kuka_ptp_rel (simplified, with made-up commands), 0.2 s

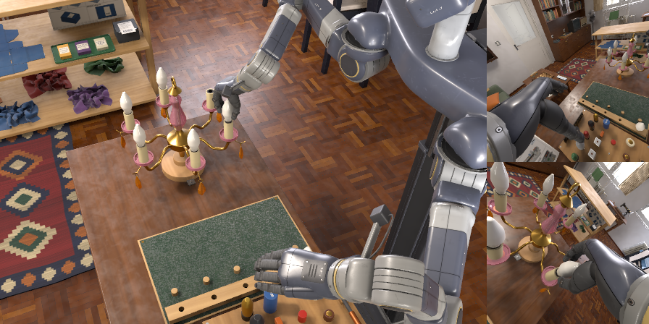R joints 71 102 -98 121 62 -93 114, 406 -355 244, 0 -1 -100, 46 -89 1, 34, tips 16 22 125, 24 71 126, 6 71 125, -10 43 56, -22 41 51. L joints 50 72 -19 79 85 -111 -6, 486 310 432, -7 -41 -91, -85 50 -16, 96, tips 15 12 123, 21 -106 124, 4 -106 125, -13 -107 122, -28 -104 102. Torso joints 640. Base. Camera 733 752 1217, -22 -66 -72, -95 32 0

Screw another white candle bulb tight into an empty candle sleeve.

R: PTP_REL {A1 11.28, A2 -1.02, A3 0.93, A4 3.65, A5 -3.89, A6 16.78, A7 -24.12}
R: GRIP(39.1)
R: SET_ring({ring_x 0.1, ring_y -2.3, ring_z 3.8})
R: SET_little({little_x 0.2, little_y -1.8, little_z 3.3})
L: PTP_REL {A1 -0.03, A2 0.02, A3 -0.04, A4 -0.19, A5 -0.05, A6 0.05, A7 -0.13}
